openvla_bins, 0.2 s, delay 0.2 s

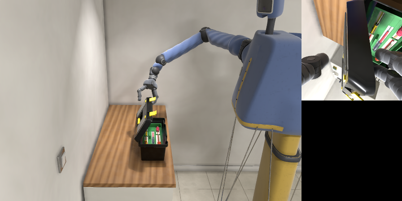R -36 2 1947, -25 89 -39, 90 36 24, 74, tips 0 -49 177, 15 47 178, -15 48 178. Base. Camera 1061, 1 -92 -39

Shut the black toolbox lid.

141 137 129 129 103 134 125 128 128 128 128 128 128 128 128 128 128 128 128
